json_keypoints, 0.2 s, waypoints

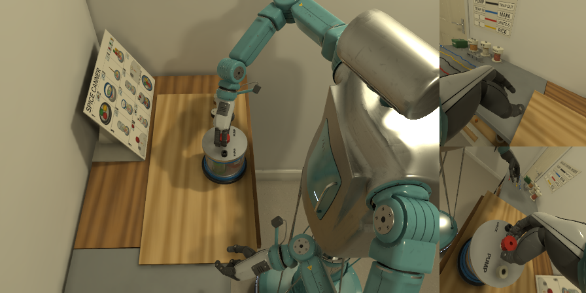R 372 -236 164, 1 0 -100, 34 94 0, 32, tips 15 22 124, 25 69 126, 7 69 125. L 376 162 150, 62 -53 -57, -65 -76 0, 20, tips 15 -23 124, 15 -71 125, 7 -43 74. Base. Camera 385 593 1180, 0 -62 -79, -100 1 -1
{"right": {"points": [370.9, -235.7, 283.9, 363.4, -260.8, 163.9, 381.1, -211.8, 163.9], "thumb": [15.3, 22.0, 124.3], "index": [25.1, 69.1, 126.4], "middle": [6.6, 69.1, 125.4]}, "left": {"points": [301.2, 225.4, 219.0, 363.3, 146.7, 150.2, 388.8, 176.9, 150.0], "thumb": [15.2, -22.7, 124.0], "index": [15.1, -71.4, 124.9], "middle": [6.6, -43.1, 73.8]}, "base": [0.0, 0.0, 0.000]}

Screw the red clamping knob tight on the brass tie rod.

{"right": {"points": [371.0, -235.7, 282.9, 361.2, -261.9, 162.9, 383.3, -210.8, 162.9], "thumb": [15.3, 19.0, 124.3], "index": [25.1, 71.1, 126.4], "middle": [6.6, 70.4, 125.3]}, "left": {"points": [301.7, 225.2, 219.0, 363.8, 146.5, 150.1, 389.4, 176.8, 150.0], "thumb": [15.1, -22.7, 124.1], "index": [14.9, -71.2, 124.9], "middle": [6.5, -43.2, 74.0]}}
